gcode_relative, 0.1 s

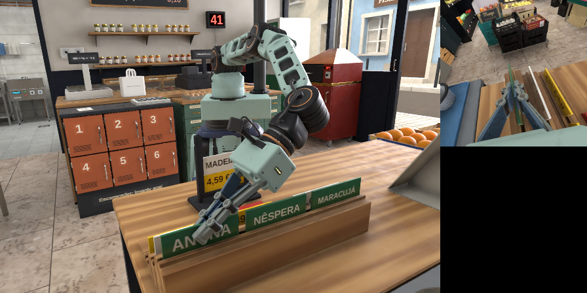R 800 -21 115, 39 -67 -64, -86 -50 -1, 4. Base. Camera 1234 43 391, -96 -7 -29, -6 100 -4

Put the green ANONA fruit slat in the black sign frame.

G91 G1 X0.0 Y-0.1 Z8.8 A0.0 B0.0 C0.0 S0.0
